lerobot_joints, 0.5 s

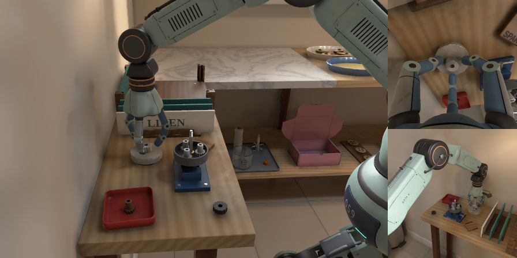R joints 13 34 75 3 60 -151, 560 -129 46, 0 0 -100, -74 68 0, 42, tips 0 -29 147, 25 15 147, -25 14 147. Torso joints 155. Base. Camera 501 572 456, -8 -88 -47, -100 8 1
{"j1.pos": 12.7, "j2.pos": 34.4, "j3.pos": 74.6, "j4.pos": 2.7, "j5.pos": 60.0, "j6.pos": -151.3, "grip.pos": 29, "thumb_x.pos": 0.0, "thumb_y.pos": -29.0, "thumb_z.pos": 146.7, "index_x.pos": 24.8, "index_y.pos": 14.7, "index_z.pos": 146.9, "middle_x.pos": -24.7, "middle_y.pos": 14.5, "middle_z.pos": 146.5, "t1.pos": 155.3, "forward.pos": 0.0, "left.pos": 0.0, "turn_left.pos": 0.0}

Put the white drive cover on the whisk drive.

{"j1.pos": 12.7, "j2.pos": 34.7, "j3.pos": 75.1, "j4.pos": 2.7, "j5.pos": 59.1, "j6.pos": -151.3, "grip.pos": 23, "thumb_x.pos": 0.0, "thumb_y.pos": -24.1, "thumb_z.pos": 146.7, "index_x.pos": 19.9, "index_y.pos": 11.7, "index_z.pos": 146.9, "middle_x.pos": -20.7, "middle_y.pos": 11.5, "middle_z.pos": 146.5, "t1.pos": 155.4, "forward.pos": -0.2, "left.pos": 0.0, "turn_left.pos": 0.0}
